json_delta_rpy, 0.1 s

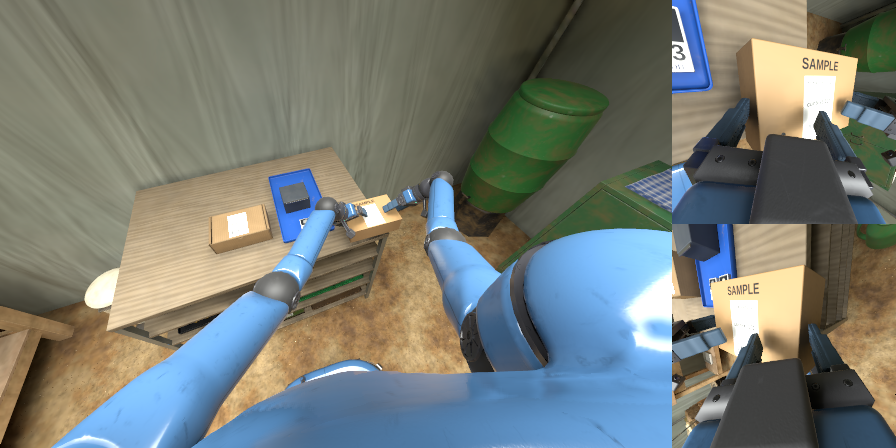R 638 -432 900, 29 57 -77, 21 -82 -53, 68. L 636 -262 900, 30 -56 -77, -19 -83 53, 94. Base. Head -17 52. Camera 103 -22 1606, 59 -18 -79, -29 -96 0

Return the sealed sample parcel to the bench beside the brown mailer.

{"right": {"position": {"x": -0.2, "y": 0.0, "z": 4.4}, "grip": 0.71}, "left": {"position": {"x": 0.2, "y": 0.3, "z": 4.0}}}
